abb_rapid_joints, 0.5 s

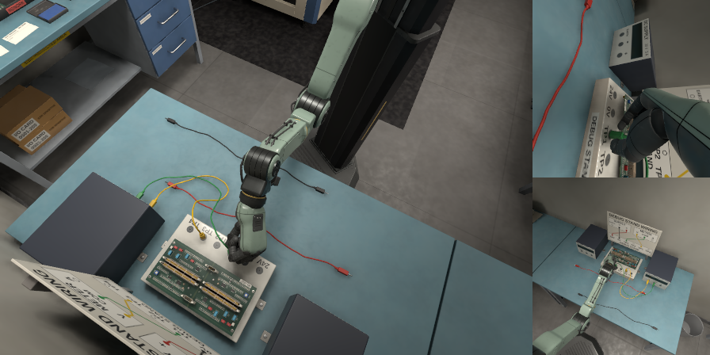R joints -29 27 91 11 -69 -67, 694 359 73, 62 -9 -78, 12 99 -2, 10, tips 20 36 149, 20 78 150, 8 53 86, -13 48 78. Torso joints 620. Base. Camera 716 510 816, -26 -36 -90, -86 51 4
MoveAbsJ [-28.6,26.8,91.3,11.4,-68.5,-67.4], vmax, fine, tool0;
g_MoveTo 10.4;
Set_thumb [19.7,35.7,148.5];
Set_index [20.5,77.6,150.0];
Set_middle [7.9,52.8,85.9];
Set_ring [-13.4,48.4,78.3];
Set_torso [619.9];
Set_base [0.0,0.0,0.0];

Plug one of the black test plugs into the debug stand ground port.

MoveAbsJ [-29.4,25.6,98.1,11.4,-74.7,-62.2], vmax, fine, tool0;
g_MoveTo 9.8;
Set_thumb [19.6,35.9,148.5];
Set_index [20.3,76.8,150.0];
Set_middle [8.1,52.1,90.0];
Set_ring [-13.3,48.4,79.8];
Set_base [0.1,0.0,0.0];
